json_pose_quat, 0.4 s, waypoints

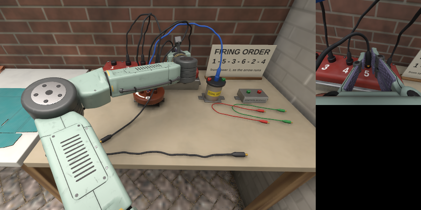R 930 -27 1036, 98 12 -17, 14 -99 10, 14. Base. Camera 241 5 1308, 76 4 -64, 6 -100 0
{"arm": {"position": [0.930, -0.027, 1.036], "rotation": [0.008, -0.761, -0.086, -0.643], "gripper": 0.014}, "base": [0.000, 0.000, 0.000]}

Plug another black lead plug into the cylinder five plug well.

{"arm": {"position": [0.970, -0.027, 1.025], "rotation": [0.013, -0.735, -0.014, -0.677], "gripper": 0.000}}
